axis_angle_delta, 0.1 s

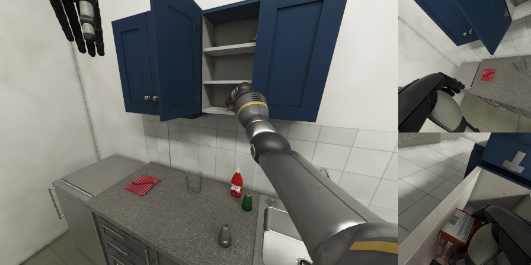R 732 -605 1456, 42 -84 -35, 89 46 -2, 49, tips 12 10 104, 18 72 106, 4 72 105, -10 70 102, -23 69 91. L 431 -23 1618, 0 0 -100, -100 0 0, 81, tips 13 10 103, 18 -89 104, 3 -89 105, -11 -90 102, -24 -88 86. Camera 121 -45 1554, 83 -46 -31, -48 -88 0

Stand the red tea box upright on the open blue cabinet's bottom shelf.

right position: 0.1 0.1 -0.2; rotation: -0.01 1.00 0.09 0.2; gripper: 3.4; thumb: 0.0 1.2 -0.1; index: 0.0 -0.4 0.0; middle: 0.0 -0.6 -0.1; ring: 0.0 -0.2 0.0; little: 0.0 0.1 0.0
left position: 0.1 0.0 0.0
